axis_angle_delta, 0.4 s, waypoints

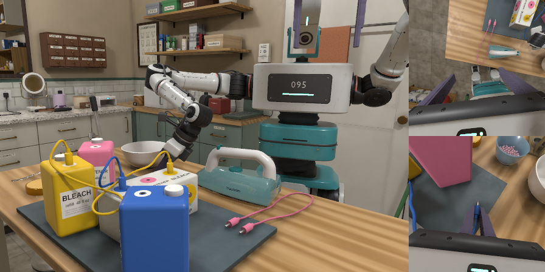R 450 -389 892, 7 -56 -83, -99 -13 0, 15. L 366 72 1297, 0 0 -100, 0 -100 0, 128. Base. Camera 1211 70 1224, -91 -35 -21, -36 93 1

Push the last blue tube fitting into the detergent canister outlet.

right position: 0.1 0.0 1.7; rotation: 0.76 -0.30 -0.58 0.4; gripper: 0.0
base: 0.0 0.0 0.0
